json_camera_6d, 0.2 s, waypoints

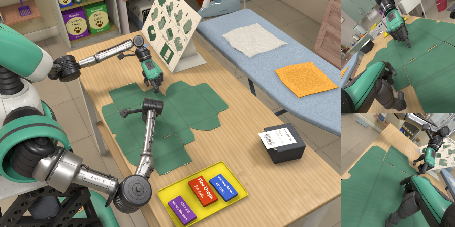R -93 41 1386, 4 70 72, -22 -69 69, 73, tips 15 -14 122, 15 105 124, 6 44 74, -10 40 67, -21 39 60. L -86 -109 1538, 6 74 67, -54 -54 65, 30, tips 16 -16 107, 16 -79 108, 6 -43 75, -10 -40 66, -22 -39 60. Base. Camera 1026, -3 -70 -71
{"right": {"position": [-0.093, 0.041, 1.386], "rotation": [-0.974, 0.186, -0.129, -0.224, -0.693, 0.685], "gripper": 0.073, "thumb": [0.015, -0.014, 0.122], "index": [0.015, 0.105, 0.124], "middle": [0.006, 0.044, 0.074], "ring": [-0.010, 0.040, 0.067], "little": [-0.021, 0.039, 0.060]}, "left": {"position": [-0.086, -0.109, 1.538], "rotation": [-0.842, 0.394, -0.369, -0.537, -0.542, 0.647], "gripper": 0.030, "thumb": [0.016, -0.016, 0.107], "index": [0.016, -0.079, 0.108], "middle": [0.006, -0.043, 0.075], "ring": [-0.010, -0.040, 0.066], "little": [-0.022, -0.039, 0.060]}, "base": [0.000, 0.000, 0.000]}

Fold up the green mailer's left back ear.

{"right": {"position": [-0.093, 0.046, 1.390], "rotation": [-0.974, 0.184, -0.131, -0.222, -0.690, 0.689], "gripper": 0.072, "thumb": [0.015, -0.012, 0.123], "index": [0.015, 0.106, 0.124], "middle": [0.006, 0.044, 0.075], "ring": [-0.010, 0.040, 0.067], "little": [-0.021, 0.039, 0.059]}, "left": {"position": [-0.086, -0.100, 1.548], "rotation": [-0.839, 0.398, -0.370, -0.541, -0.540, 0.645], "gripper": 0.030, "thumb": [0.016, -0.016, 0.107], "index": [0.016, -0.079, 0.108], "middle": [0.006, -0.044, 0.074], "ring": [-0.010, -0.040, 0.066], "little": [-0.021, -0.039, 0.060]}, "base": [0.000, 0.000, 0.000]}
